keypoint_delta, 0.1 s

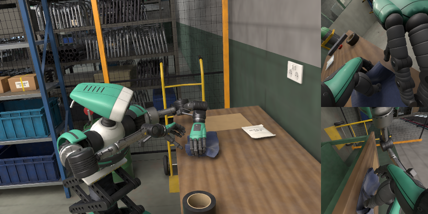R 43 588 1231, 71 70 8, 8 -20 98, 86, tips 15 -4 124, 21 97 126, 4 97 125, -13 97 121, -27 96 107. L 112 625 1177, 3 100 2, 30 -3 95, 35, tips 15 -21 124, 21 -69 125, 4 -73 125, -13 -66 122, -27 -68 109. Camera 642, -3 31 95, 100 10 0

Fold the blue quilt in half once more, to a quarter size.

R507510501500500504500501495t500500500i500500500m500500500r500500500l500503499 L501504501500500504498500495t500501500i500501500m500500500r500500500l500501500
